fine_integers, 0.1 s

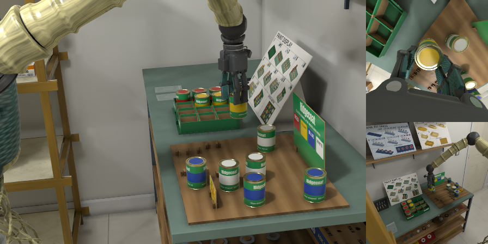R 816 -251 1025, 0 -1 -100, -14 -99 1, 56. Base. Camera -255 -1405 1574, 55 74 -37, 79 -61 -5
81636,-25146,102508,31215,-2179,-25,5561,0,0,0

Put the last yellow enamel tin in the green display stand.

82153,-19754,102562,31302,-1208,46,4324,16,1,-1
